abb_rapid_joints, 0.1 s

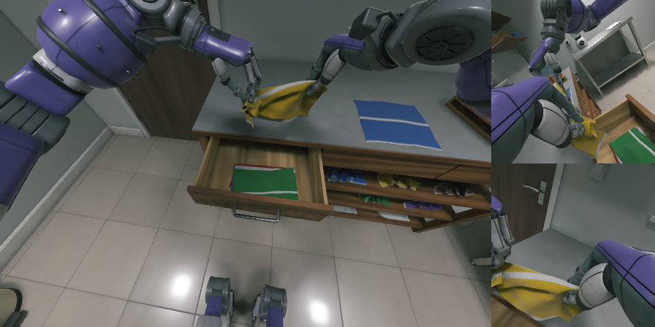R joints 113 52 -69 122 58 -69 69, 542 -86 1016, 14 30 -94, 98 12 18, 0, tips 15 39 125, 22 50 126, 6 49 126, -13 47 122. L joints 101 42 -55 94 114 -71 -44, 515 58 1001, 1 -31 -95, 0 95 -31, 0, tips 22 -44 122, 25 -59 126, 5 -55 126, -13 -52 123. Torso joints 359. Base. Head 8 56. Camera 177 10 1226, 55 8 -83, 14 -99 0
T_ROB_R: MoveAbsJ [113.4,52.0,-69.4,122.0,57.8,-69.3,68.7], vmax, fine, tool0;
T_ROB_R: g_MoveTo 0.0;
T_ROB_R: Set_thumb [15.1,38.9,125.2];
T_ROB_R: Set_index [21.8,49.9,125.6];
T_ROB_R: Set_middle [5.8,49.2,126.3];
T_ROB_R: Set_ring [-12.9,46.8,122.0];
T_ROB_L: MoveAbsJ [101.4,42.5,-54.6,94.1,113.6,-71.3,-44.3], vmax, fine, tool0;
T_ROB_L: g_MoveTo 0.0;
T_ROB_L: Set_thumb [22.0,-44.5,121.9];
T_ROB_L: Set_index [24.9,-58.8,126.4];
T_ROB_L: Set_middle [4.7,-55.0,125.7];
T_ROB_L: Set_ring [-13.1,-52.5,123.1];
Set_torso [359.1];
Set_base [0.0,0.0,0.0];
Set_head [8.0,56.0];

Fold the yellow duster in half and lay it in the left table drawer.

T_ROB_R: MoveAbsJ [118.3,49.7,-71.7,123.1,56.0,-75.8,68.3], vmax, fine, tool0;
T_ROB_R: Set_thumb [19.5,74.1,106.7];
T_ROB_R: Set_index [18.1,29.2,114.9];
T_ROB_R: Set_middle [4.9,37.4,119.6];
T_ROB_R: Set_ring [-12.9,46.7,122.0];
T_ROB_L: MoveAbsJ [100.1,43.0,-54.7,94.9,112.9,-69.5,-43.6], vmax, fine, tool0;
T_ROB_L: Set_thumb [19.2,-67.9,109.6];
T_ROB_L: Set_index [19.4,-38.0,117.2];
T_ROB_L: Set_middle [4.7,-46.1,120.6];
T_ROB_L: Set_ring [-12.1,-45.5,120.1];
Set_torso [358.2];
Set_head [8.0,55.9];
